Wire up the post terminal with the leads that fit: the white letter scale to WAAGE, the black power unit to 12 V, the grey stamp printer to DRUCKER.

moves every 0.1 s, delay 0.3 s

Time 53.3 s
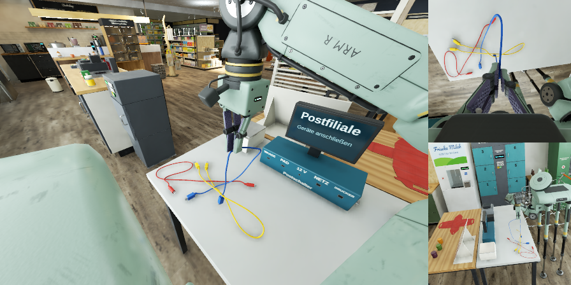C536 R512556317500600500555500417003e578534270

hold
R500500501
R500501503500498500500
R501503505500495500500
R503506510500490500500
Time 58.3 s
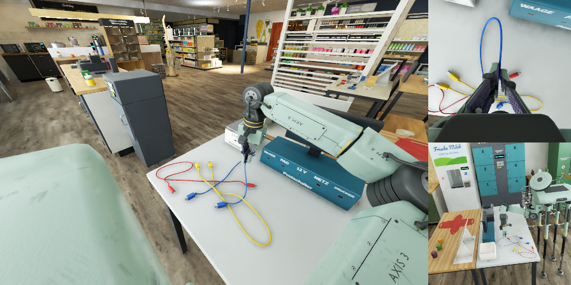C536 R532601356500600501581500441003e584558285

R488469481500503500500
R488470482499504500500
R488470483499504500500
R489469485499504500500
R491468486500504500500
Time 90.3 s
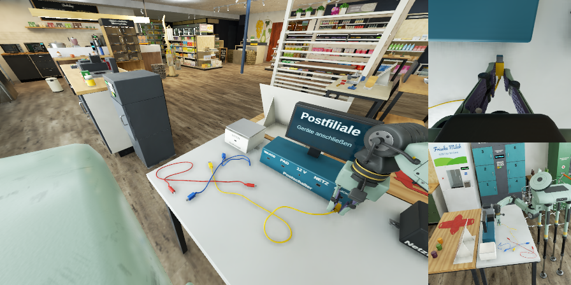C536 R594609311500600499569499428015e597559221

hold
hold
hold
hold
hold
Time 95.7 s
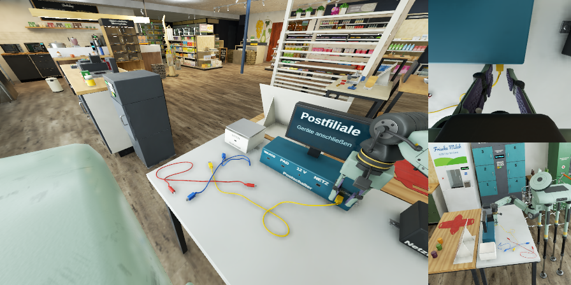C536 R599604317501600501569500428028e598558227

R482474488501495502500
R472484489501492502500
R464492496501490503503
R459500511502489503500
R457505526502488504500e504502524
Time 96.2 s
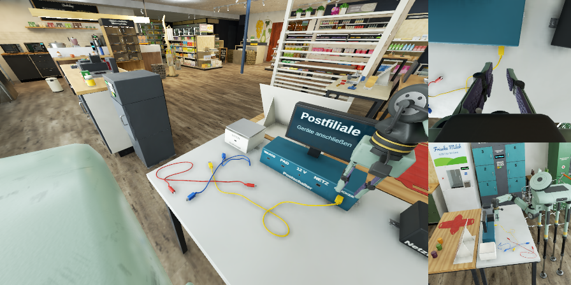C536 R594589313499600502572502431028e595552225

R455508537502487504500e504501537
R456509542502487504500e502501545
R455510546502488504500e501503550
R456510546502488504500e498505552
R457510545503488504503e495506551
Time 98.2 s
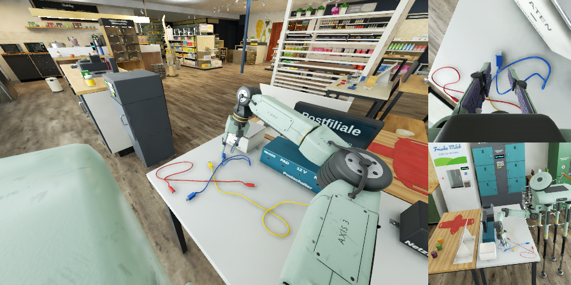C536 R515608381474597500597526497034e572565302

hold
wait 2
R498499500500500496500
R496499500500500490500
R491498500499499481500
R489498499499500474500
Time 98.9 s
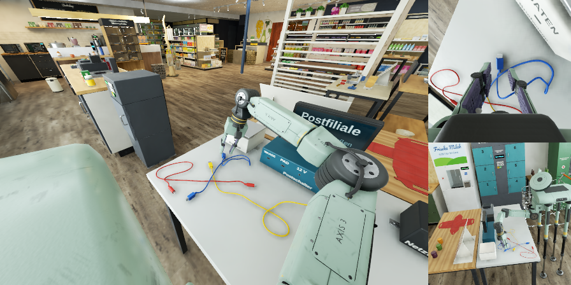C536 R514609382474597501597526498034e572566303

R488499500499500472500
R490501500500500475500
R493502500500500482500
R496502500500499490500
R499501500500500496500
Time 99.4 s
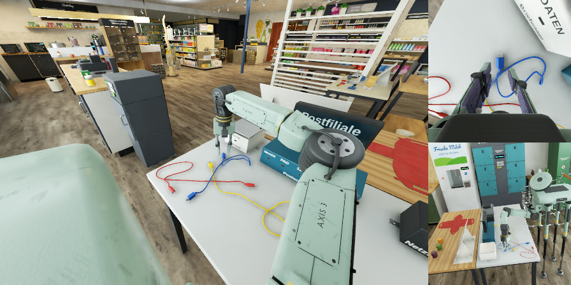C536 R510609382508600499600492498034e558556309

R499500500500500499500
hold
hold
hold
R502502500500500504500
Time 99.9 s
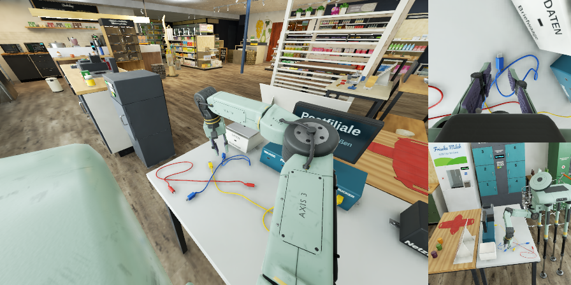C536 R508610382525597499597475498034e550553313

R504504500500500510500
R508506500500500518500
R511508500500500524500e539518483
R515510501501500527500
R516511504501500526500
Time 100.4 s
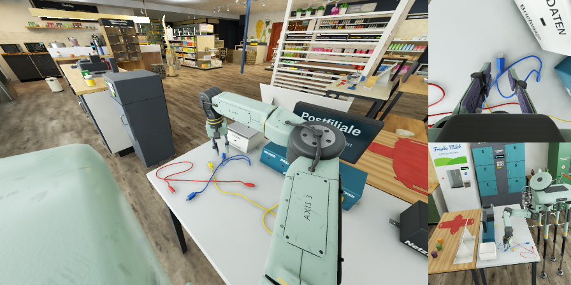C536 R509611382517599499599483498034e553554312

R514512506500500519500
R512511507500500512500
R508507506
R506505505
hold
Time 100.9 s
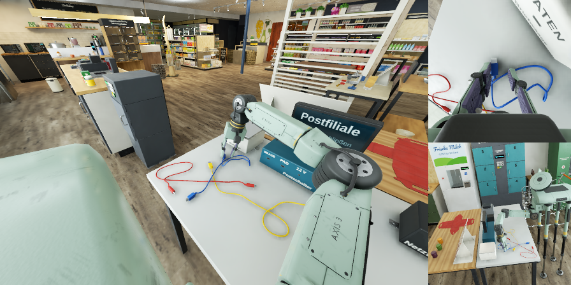C536 R516616383477597500597523498034e571567304

hold
hold
hold
hold
hold
hold
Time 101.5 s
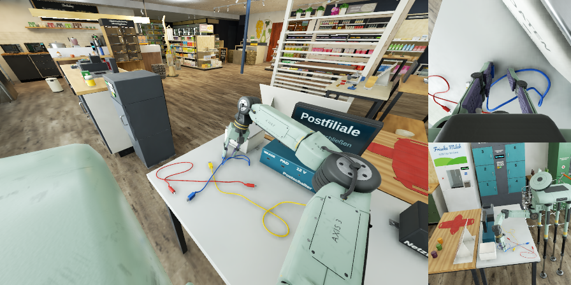C536 R518617385474597500597526498034e572570304

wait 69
R500500501500500499505
R500496501500500497514
R499490500500500494500
R498484500500500491518
R498481500500500490500
R498481500500500490513
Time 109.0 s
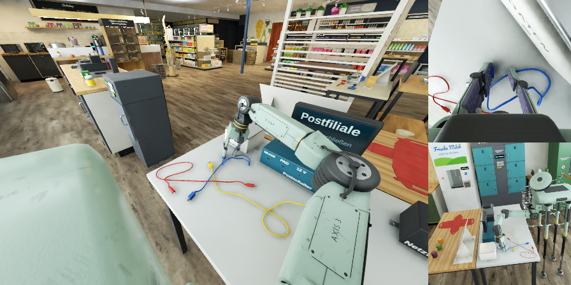C536 R518617385476597500597524498039e571569304

R499481500500500490500
R498483500500500490509
R499487500500500492500
R499491500500500495500
hold
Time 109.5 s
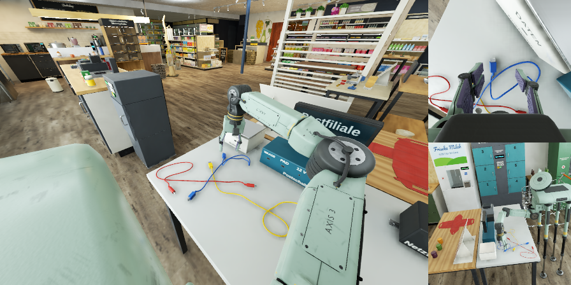C536 R517608385492600500600508498067e565560306

hold
hold
hold
hold
R500501499500500501497
R499502498500500503488
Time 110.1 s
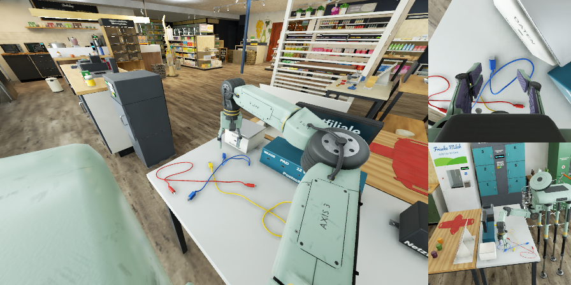C536 R517604385500600500600500498070e561556307

R499503497500500506500
R498504497500501509482
R497506496500501511500
R497508494500501512483
R498509495500501511500
R498509496500501509497
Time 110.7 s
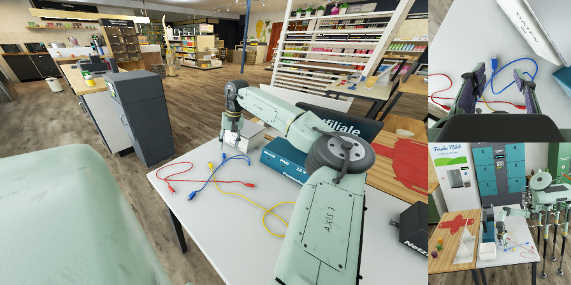C536 R516605384494600500600506498057e565558306

R498507498500500506500
R499505498
hold
R500501500500500501500
hold
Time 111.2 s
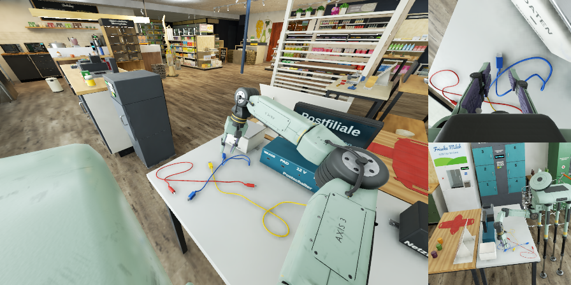C536 R515609382476597501597524496036e571565303

hold
hold
R497509500500500499486
R494517501500501499500
R495519501
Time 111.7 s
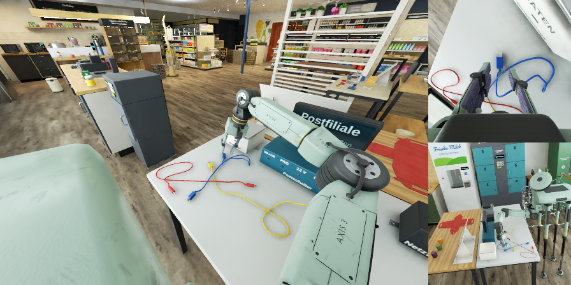C536 R515610382474597501596526497036e572566302

R498514500
R500509500
R500507500
R500505500
R500504500500500500497
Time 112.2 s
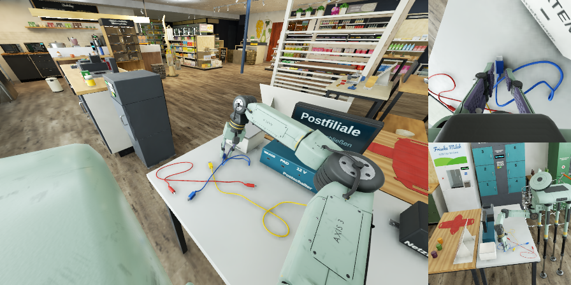C536 R513616382475597501597525496022e572569303

R499504500
R497504500500500500493
hold
hold
R497504500499500494500
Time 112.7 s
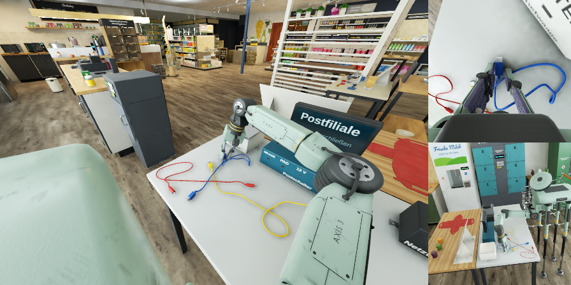C536 R513618382475597501597525496019e572570303

R495505500499500487500
R494505500499500482500
R494505500499500483500
R496504500499500489500
R498503500500500496500
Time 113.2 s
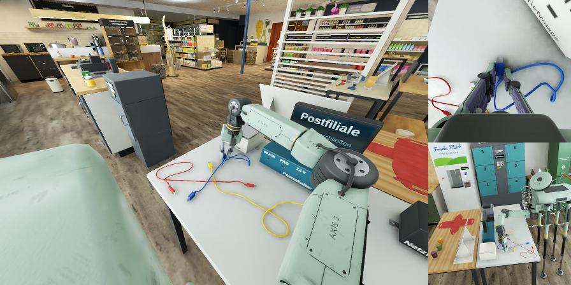C536 R512618382484599500599516496016e569567305

R500503500500500499492
R500503500500500500492
R500503500500500500492
hold
hold
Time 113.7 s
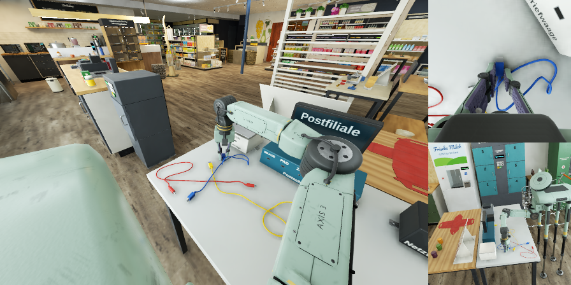C536 R511619382501600500600499496016e563562309

hold
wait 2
R500499500
R499494500500501501500
R499485500500505501500
R499478501500511500500
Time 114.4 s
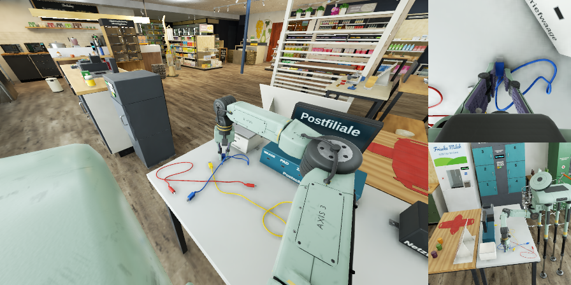C536 R511619382501600500600499496015e563562309

R497474503500521500500
R496476505500529500500e487482501
R498483510500535500500
R503492514500537500500
R509501518500531500500
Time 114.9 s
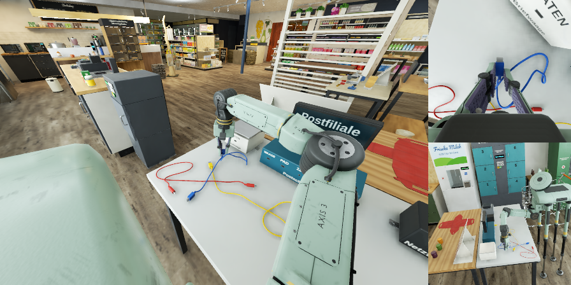C536 R510611383500600500598500479015e561558308

R514506520500523500500
R515507518500512500500
R514507515501505500500
R511505511
R507503507
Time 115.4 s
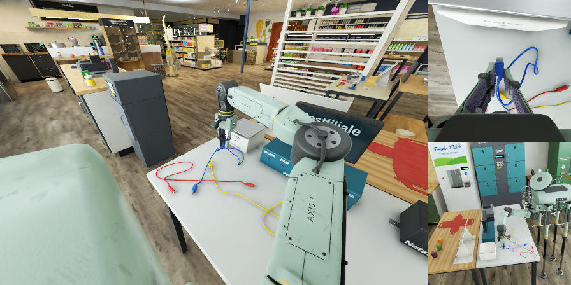C536 R513607390500600499572499431015e555555311

R504501503
hold
hold
hold
hold
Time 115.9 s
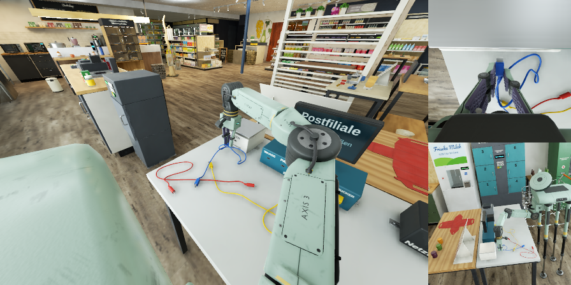C536 R518609395500600500569500428015e554557313

R500500501
R501500502501500499500
R503500503502500498500
R504499503502500498500
R505499503502500498500
R505500504502500498500
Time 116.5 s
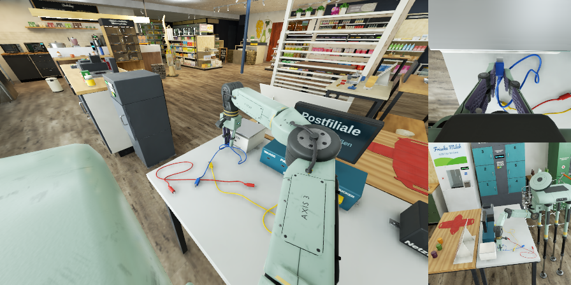C536 R518609395501600501569500428015e553557313

R504500504502500499500
R504500504
R504500504
R504500504
R505499504
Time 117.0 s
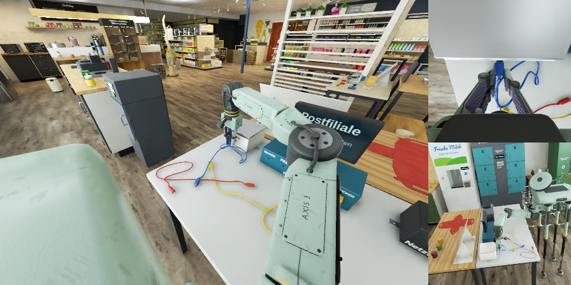C536 R520609397504600504569500428015e554556312

R506499505
R507500506
R508500507
R509500508
R509500508
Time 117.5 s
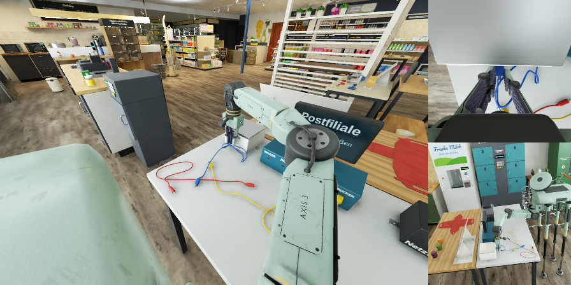C536 R522609399502600503569500428015e553557313

R510500509
R511500510
R501501500502500499500
hold
hold
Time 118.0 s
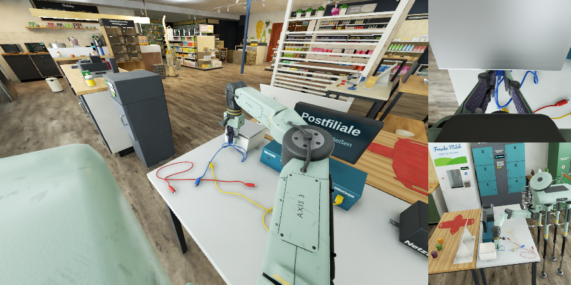C536 R523609400502600501570500428015e552558314

R502500501
hold
hold
R501500500501501499500
R500500499
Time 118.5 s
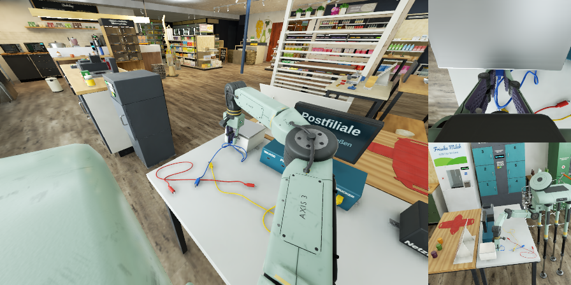C536 R522609399502600503570501428015e553558313

hold
hold
hold
R499499498
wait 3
R500499500500500500500
hold
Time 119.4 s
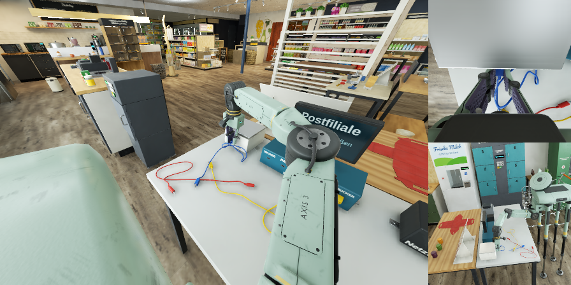C536 R522609399503600504569501428015e553557313

hold
hold
R500500499500500500513
hold
hold
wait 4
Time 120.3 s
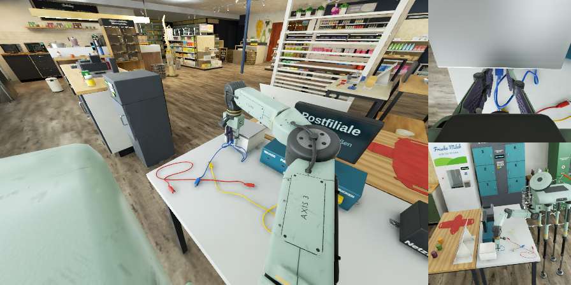C536 R522609399503600504569501428028e553557313

hold
R499495500
R498490499
R498482498499500500500
R499476498498501501500
R499468499498502502500
R497466498498503502500
R493469493499510502500
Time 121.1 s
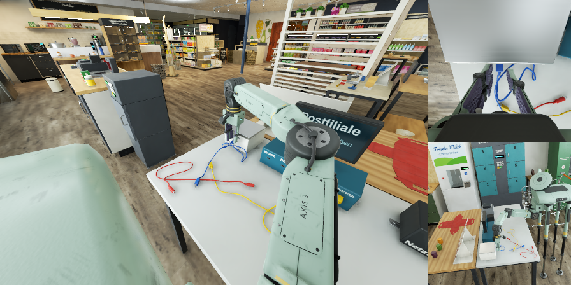C536 R522604399503600503569500428028e552556313

R488475488500519502500
R483484482501530502500
R478491478503537502503e516490486
R476498473504543501500e522499487
R477503472504544501500e521502489
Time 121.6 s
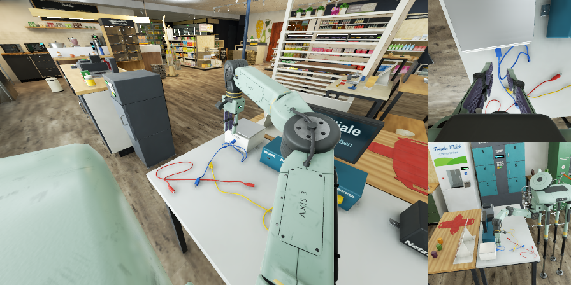C536 R518589395499600502554502416028e548549312

R476507470504546501500e518504491
R477510470504547500500e512503494
R477512470504547499500e506503497
R478512471504546499500e501503501
R477511471503546498503e494497502
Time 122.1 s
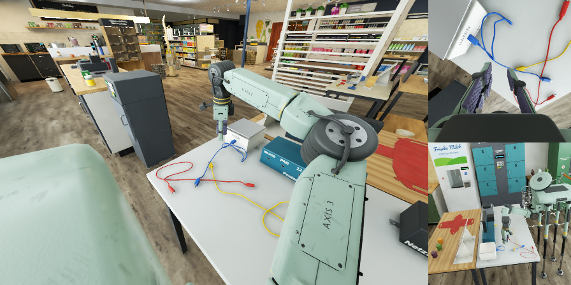C536 R507589383502600509488509401031e558547305

R477512471502546497500e488495505
R477512470502547496500e484493506
R478512472502546496500e482494507
R478512472501545496500e482502512
R479513473500542497500e484505512
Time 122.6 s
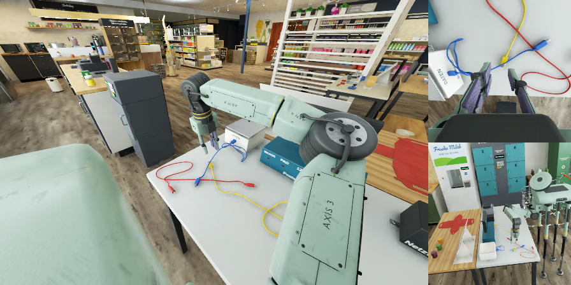C536 R494596365516598509415518450034e557547306

R482515477500534497500e486503509
R484516479499526497503
R487516483499515499500
R491516488500507500500
R495513493500503500500
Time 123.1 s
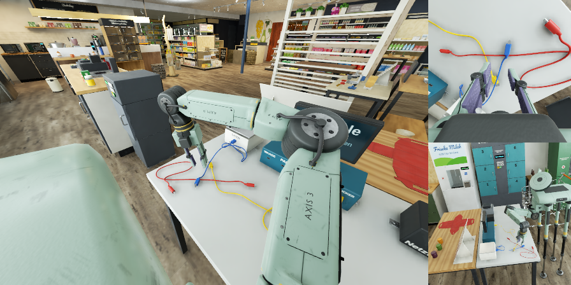C536 R484603352524597496405525517034e549546310

R496509496
hold
hold
R500500500
hold
